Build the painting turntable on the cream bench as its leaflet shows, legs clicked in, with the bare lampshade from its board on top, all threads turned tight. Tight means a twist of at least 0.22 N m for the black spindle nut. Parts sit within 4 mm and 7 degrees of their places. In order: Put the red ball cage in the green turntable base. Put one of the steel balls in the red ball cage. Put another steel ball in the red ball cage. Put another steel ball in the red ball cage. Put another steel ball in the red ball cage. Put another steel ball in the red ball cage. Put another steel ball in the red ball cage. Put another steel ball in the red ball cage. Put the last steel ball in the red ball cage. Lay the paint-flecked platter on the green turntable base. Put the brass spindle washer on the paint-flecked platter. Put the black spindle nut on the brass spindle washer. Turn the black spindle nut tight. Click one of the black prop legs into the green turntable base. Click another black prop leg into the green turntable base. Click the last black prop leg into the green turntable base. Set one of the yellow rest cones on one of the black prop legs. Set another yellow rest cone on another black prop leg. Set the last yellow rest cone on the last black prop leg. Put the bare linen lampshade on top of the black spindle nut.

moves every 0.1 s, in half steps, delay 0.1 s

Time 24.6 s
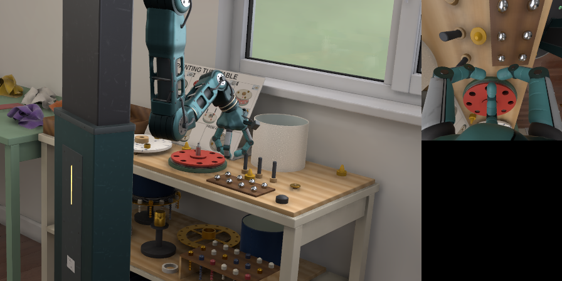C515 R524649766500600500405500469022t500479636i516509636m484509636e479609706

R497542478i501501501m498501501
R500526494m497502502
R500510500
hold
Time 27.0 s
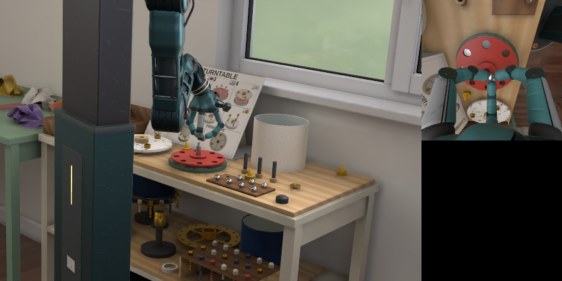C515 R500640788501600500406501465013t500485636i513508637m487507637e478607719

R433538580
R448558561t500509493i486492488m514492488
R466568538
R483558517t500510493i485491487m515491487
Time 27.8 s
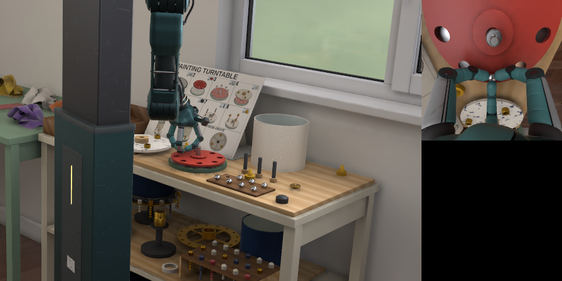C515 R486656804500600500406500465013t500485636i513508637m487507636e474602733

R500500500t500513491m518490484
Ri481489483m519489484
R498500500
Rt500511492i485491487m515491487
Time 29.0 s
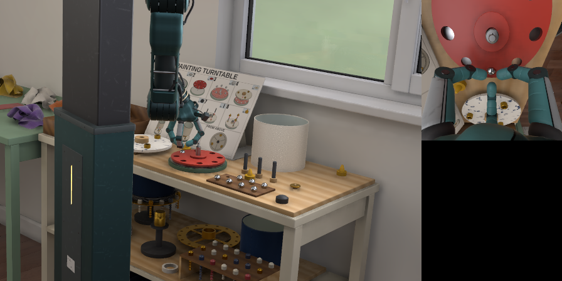C515 R487649803500600500406500466022t500481636i517510637m483510637e474603731

R541446428500506500500
R549464413498508500500
R554480405498510500500
R554490403498510500500
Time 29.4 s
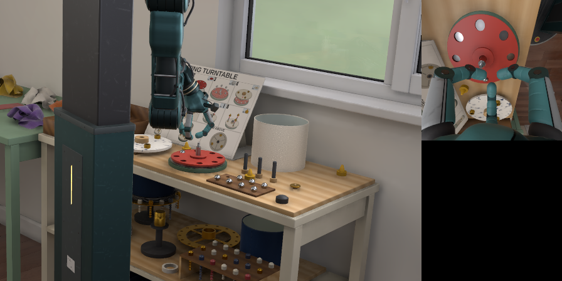C515 R495641789500600501405500470022t500481636i517510637m483510637e476606723

R554498403498508500500
R552506405498508500500
R552516405498510500500
R552526407498510500500
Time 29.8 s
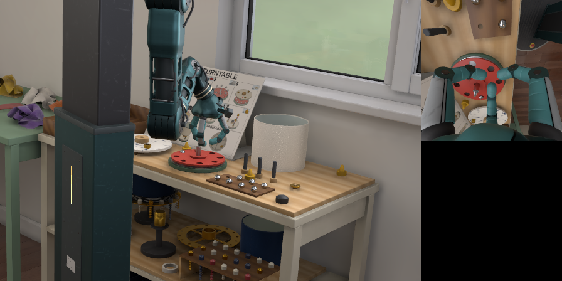C515 R506641768500600500403500476022t500481636i517510637m483510637e477609707

R545546419500508498500
R536562436500506498500
R520562461
R509550485
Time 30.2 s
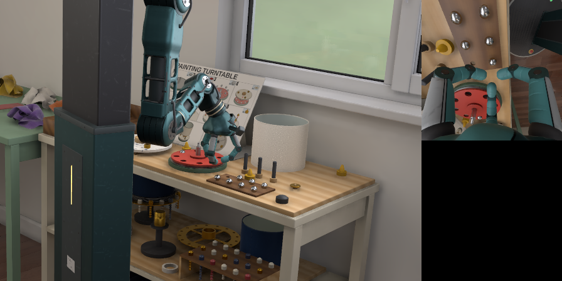C515 R515652752499600500402499482022t500481636i517510637m483510637e472609690

R502528498
R500510500
hold
hold
R500510500
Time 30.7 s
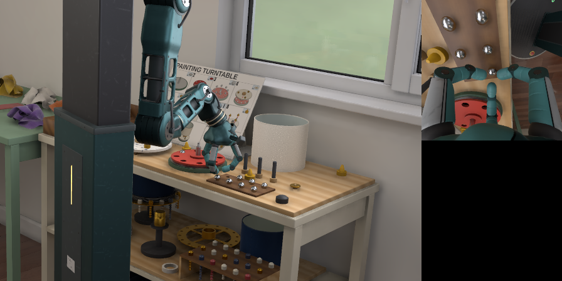C515 R515656752500600500402500482022t500481636i517510637m483510637e471609689

R500520500t500503501i497499500m503498500
R500524500t500505501i496497500m505497500
R500522500
R500514500t500505500i495497500m505497500
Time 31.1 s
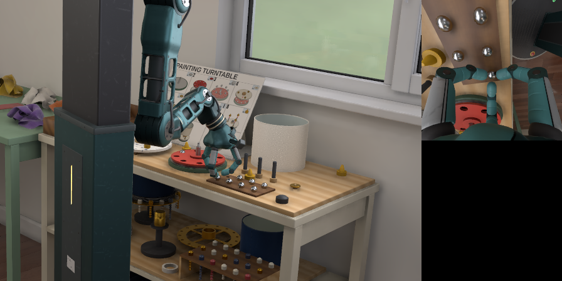C515 R515659752500600500402500482017t500483637i515509637m485509637e471609689

Rt500501498i497498498m503499498
Rt500507495i490494492m510494492
R500500500t500512490i483490485m517490485
R500484500t500511492i485491487m515491487
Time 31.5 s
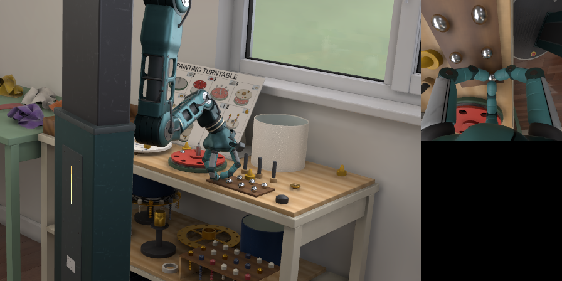C515 R515661752500600500402500482013t500486636i513508637m487508637e471609688

R500462504t500510493i486492488m515492488
R495436518500502500500
R490420535500504500500
R482426561500506500500i485492488
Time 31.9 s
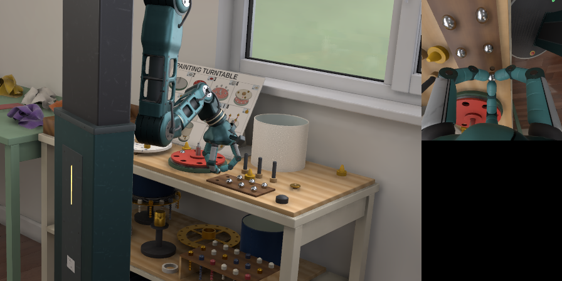C515 R514651754500600500401500483013t500486636i513508637m487508637e473609693

R477444583498506500500t500511492i484491486m517490486
R472462596498508502500t500513490i482490484m518490484
R470476602500508502500t500509494i486492489m514492489
R469490604500508502500
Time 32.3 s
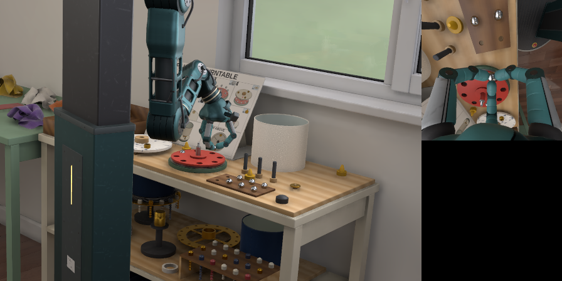C515 R510641769500600500401500487013t500486636i513508637m487508637e478609707

R469498604500510500500
R470504602500510500500t500510493i486492488m515492488
R472512600502508500500t500511492i484491486m516491486
R472528598502508500500t500512491i482490485m518490485
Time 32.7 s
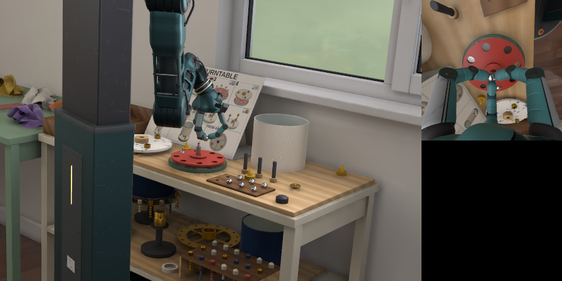C515 R503641793500600499400500494013t500486636i513508637m487508637e479603732

R474542589502508500500t500513491i482490484m519489484
R480556565
R490562539502502500500
R495552516m518490484
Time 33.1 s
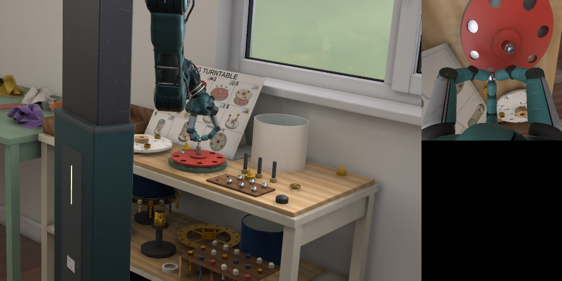C515 R498650809500600499400500499013t500486637i513508637m487508637e478596744

R500534504
R500516498
R500506498t500509494i486492489m514492489
Rt500508494i487493490m513493490
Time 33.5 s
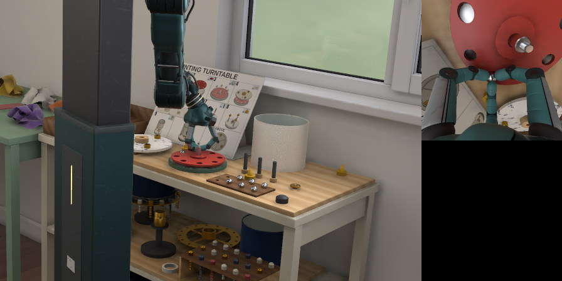C515 R498656811500600500400500499013t500486637i513508637m487508637e478596745

hold
Rt500506496i490495493m510494493
R500498500t500502499i496498498m504498498
Rt500499500i501500500m499500500
